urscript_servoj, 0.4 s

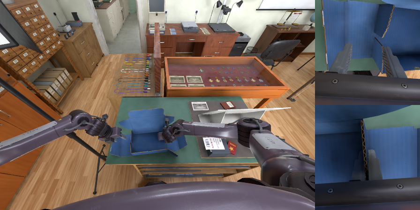R joints 48 33 -94 87 -35 -47 120, 462 -105 18, 39 0 -92, 1 -100 0, 3. L joints 56 56 -83 102 -56 -13 127, 433 181 122, 10 -28 -95, -1 -96 28, 50. Torso joints 881. Base. Camera 126 -9 787, 63 -8 -77, -12 -99 0
servoj([0.8378, 0.5750, -1.6373, 1.5208, -0.6157, -0.8196, 2.1024]) # right
rq_move(249) # right
servoj([0.9697, 0.9855, -1.4537, 1.7881, -0.9711, -0.2344, 2.2080]) # left
rq_move(138) # left
set_torso([0.881])
set_base([0.000, 0.000, 0.0000])

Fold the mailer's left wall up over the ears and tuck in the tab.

servoj([0.8321, 0.5602, -1.6551, 1.4860, -0.5856, -0.8033, 2.0829]) # right
rq_move(248) # right
servoj([0.9451, 1.0228, -1.4885, 1.6612, -0.9008, -0.2304, 2.0575]) # left
set_torso([0.880])
set_base([0.000, 0.000, -0.0003])
